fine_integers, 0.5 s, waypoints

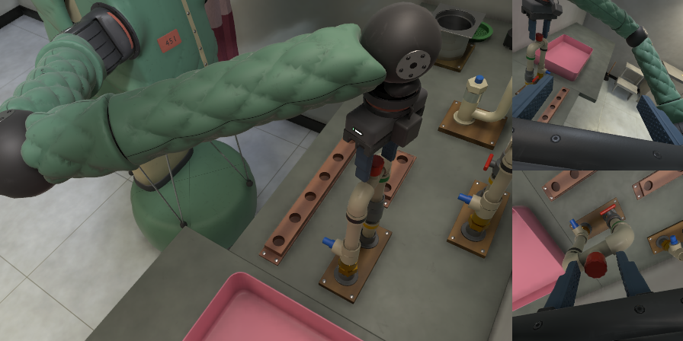R 831 -290 303, 0 0 -100, 28 96 0, 48. L 561 38 454, 12 -96 -26, -97 -17 18, 110. Base. Camera 954 -723 817, -40 49 -77, 83 56 -8
83101,-28951,30266,4423,31083,11,4813,56058,3845,45406,15933,-11583,10260,11000,0,0,0

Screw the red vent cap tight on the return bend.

83118,-28988,30162,-685,31393,32,1413,56058,3852,45410,15926,-11589,10270,11000,-1,0,1
